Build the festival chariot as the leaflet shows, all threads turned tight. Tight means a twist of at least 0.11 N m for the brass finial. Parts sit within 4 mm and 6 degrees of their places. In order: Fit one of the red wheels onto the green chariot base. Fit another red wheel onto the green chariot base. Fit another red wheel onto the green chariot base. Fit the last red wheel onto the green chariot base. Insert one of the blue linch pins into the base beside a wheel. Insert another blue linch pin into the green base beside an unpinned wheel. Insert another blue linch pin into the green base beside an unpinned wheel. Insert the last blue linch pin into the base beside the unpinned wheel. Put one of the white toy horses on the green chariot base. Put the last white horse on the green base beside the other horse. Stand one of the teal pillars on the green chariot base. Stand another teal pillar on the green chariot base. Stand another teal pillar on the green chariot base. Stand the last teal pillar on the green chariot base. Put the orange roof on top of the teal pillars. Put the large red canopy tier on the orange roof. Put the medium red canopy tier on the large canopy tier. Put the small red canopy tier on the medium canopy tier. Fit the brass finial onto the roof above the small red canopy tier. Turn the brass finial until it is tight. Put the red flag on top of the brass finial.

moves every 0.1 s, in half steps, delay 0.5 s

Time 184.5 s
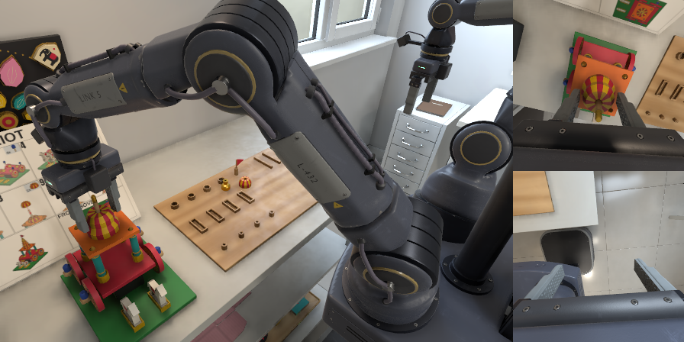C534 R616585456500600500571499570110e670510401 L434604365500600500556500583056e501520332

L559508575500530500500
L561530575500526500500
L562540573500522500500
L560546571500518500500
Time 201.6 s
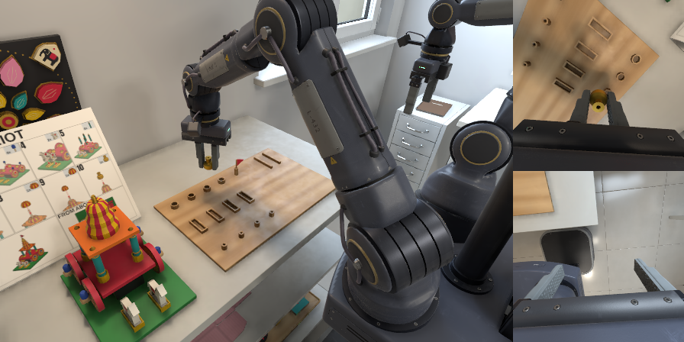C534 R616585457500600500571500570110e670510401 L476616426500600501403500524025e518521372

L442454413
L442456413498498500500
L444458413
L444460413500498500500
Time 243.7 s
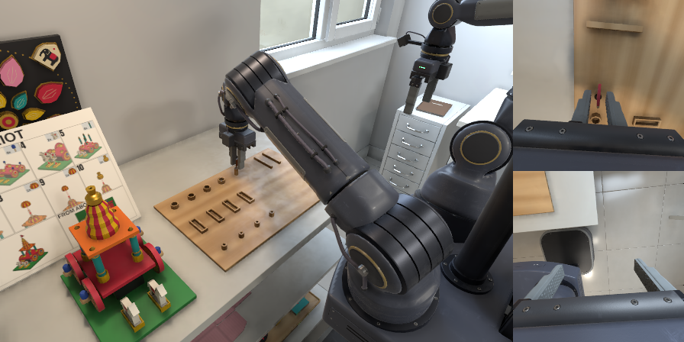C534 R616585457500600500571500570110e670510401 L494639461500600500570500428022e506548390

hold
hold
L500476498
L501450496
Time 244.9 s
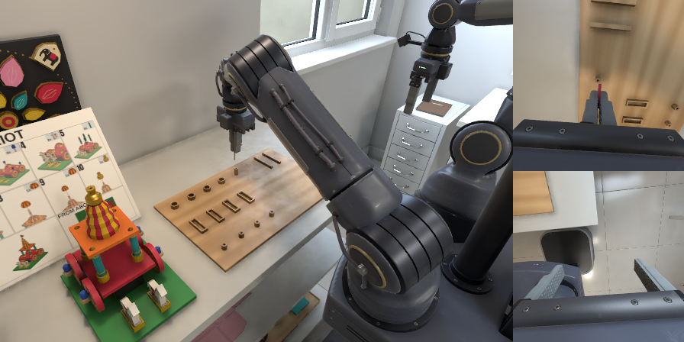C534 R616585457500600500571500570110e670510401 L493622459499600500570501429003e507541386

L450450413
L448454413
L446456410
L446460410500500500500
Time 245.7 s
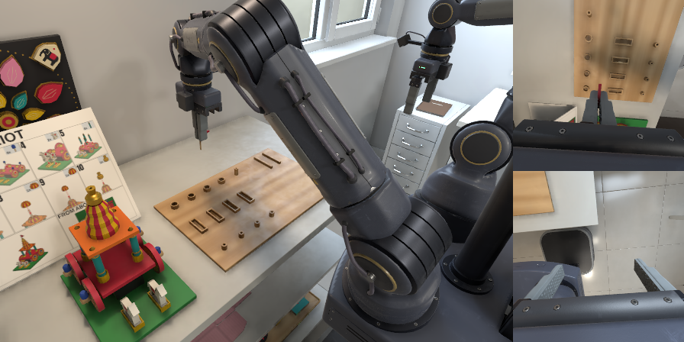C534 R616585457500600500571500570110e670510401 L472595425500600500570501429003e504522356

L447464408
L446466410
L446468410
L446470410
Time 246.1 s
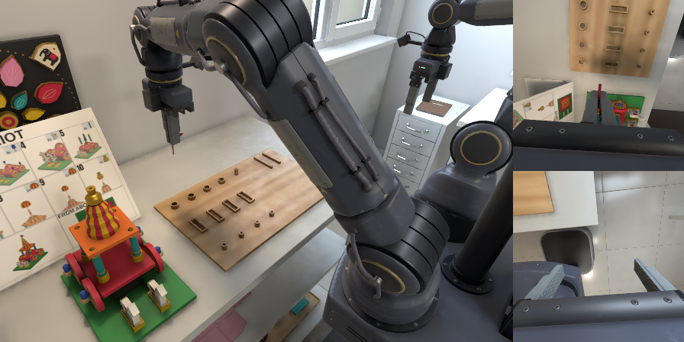C534 R616585456500600500571500570110e670510401 L460587405500600501570501429003e505518342

L447474408
L450480413
L464498437
L484516467
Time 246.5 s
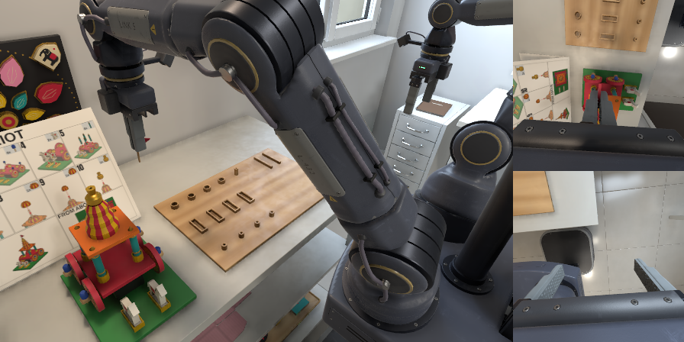C534 R616585456500600500571500570110e670510401 L448580386500600501570501429003e506516333

L495514486
hold
L502498500
hold
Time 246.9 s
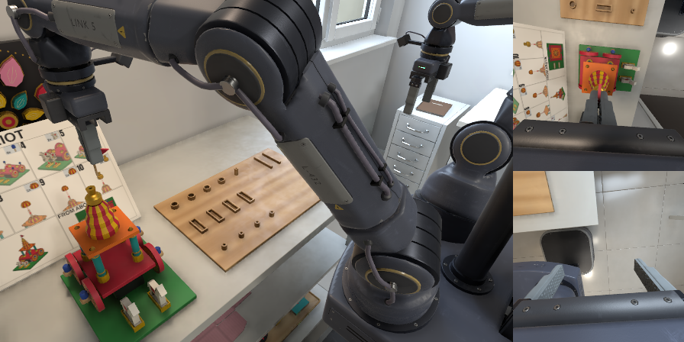C534 R616585456500600500571499570110e670510401 L437575367500600501570501429003e505517328

hold
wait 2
L504498501
hold
hold
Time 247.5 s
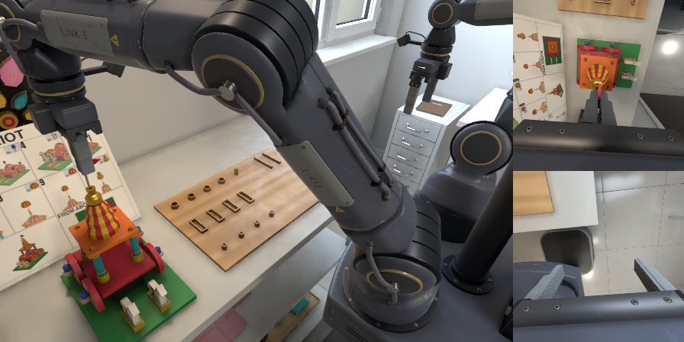C534 R616585456500600500571499570110e670510401 L435577365500600500570500429003e504517327

hold
L500504498502500500500
L498508500502500499500
L498510500
L500512500
L502514499
L502514499
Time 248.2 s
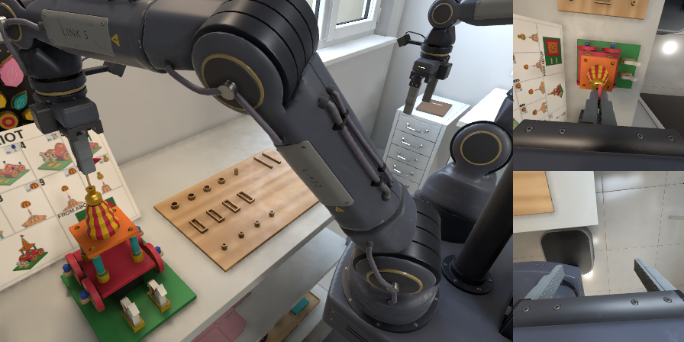C534 R616585456500600500571499570110e670510401 L435577365500600500570500429003e504517327

L500508498
hold
hold
hold
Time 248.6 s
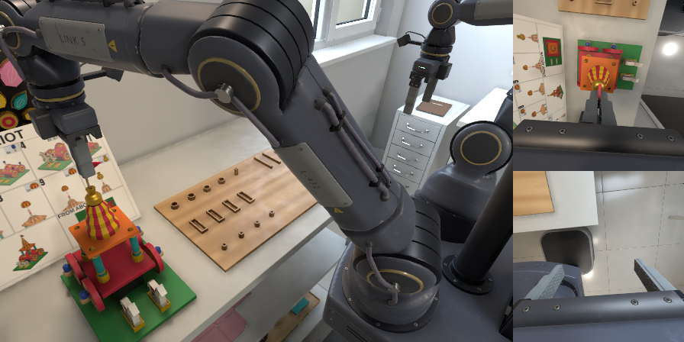C534 R616585456500600500571499570110e670510401 L435580365501600501570501429003e503518327

L502498499500500500511
hold
hold
hold
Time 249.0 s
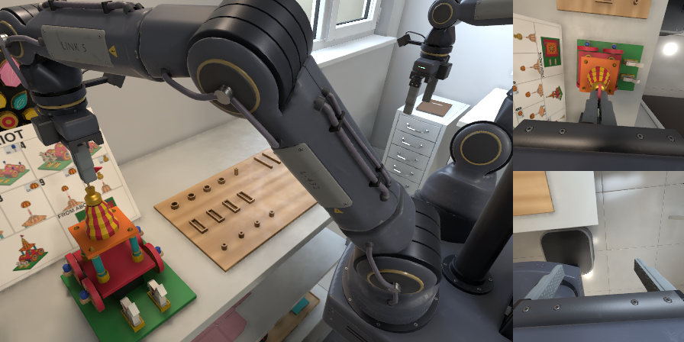C534 R616585456500600500571499570110e670510401 L435582365500600501570501429003e503518327

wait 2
L502488499
L502470499
L509454498500500502516
L517450496
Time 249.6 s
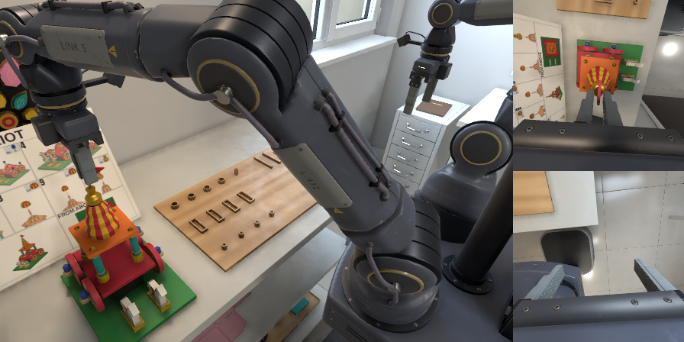C534 R616585456500600500571499570110e670510401 L435582365501600501570501429014e503518327

L538454489500500500500
L567464480
L589472475
L593480474
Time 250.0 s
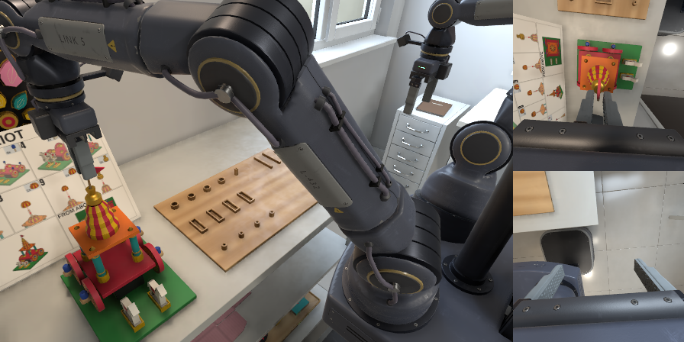C534 R616585456500600500571499570110e670510401 L435578365500600501570501429020e503518327

L580488477
L560492482498500500500
L535494490
hold
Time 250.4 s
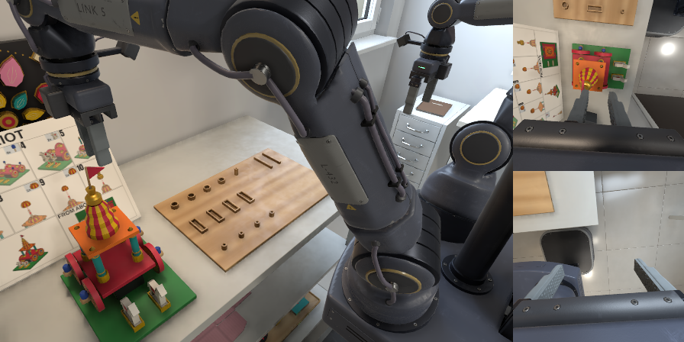C534 R616585456500600500571499570110e670510401 L445569362500600501570501429030e511513323

L502500499
L500500498
hold
hold
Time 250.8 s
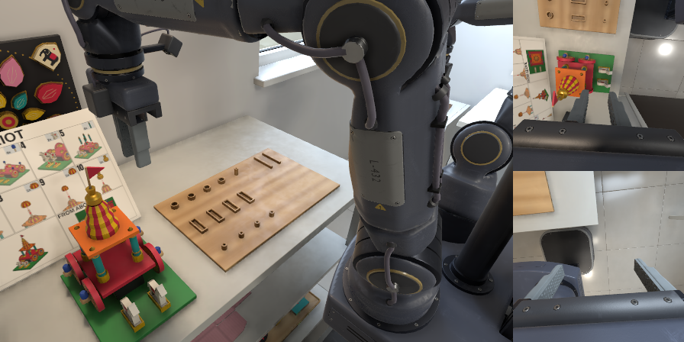C534 R616585456500600500571499570110e670510401 L460567358499600500570501429030e526507316

hold
hold
hold
hold
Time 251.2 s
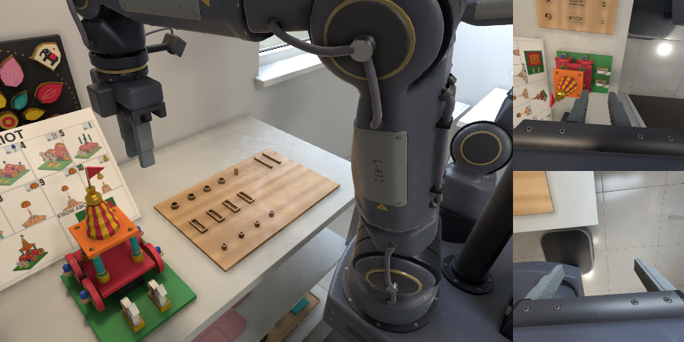C534 R616585456500600500571499570110e670510401 L461567357500600500570500429030e527506315

hold
hold
hold
hold
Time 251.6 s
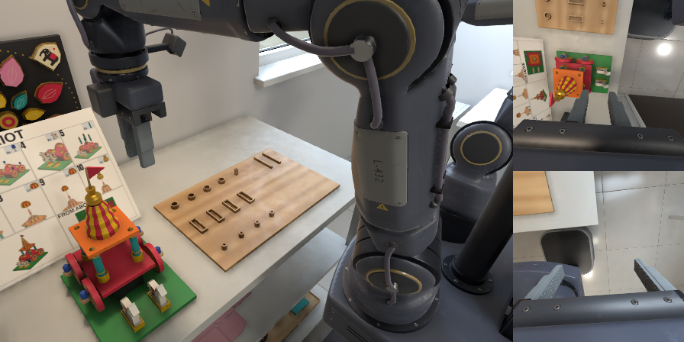C534 R616585456500600500571499570110e670510401 L461567357500600500570500429030e527506315

hold
hold
hold
hold
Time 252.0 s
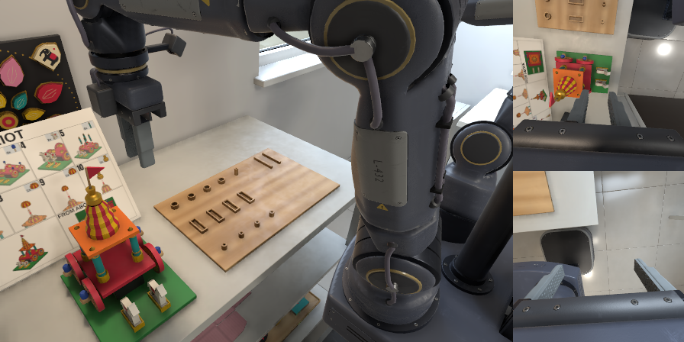C534 R616585456500600500571499570110e670510401 L461567357500600500570500429030e527506315

done
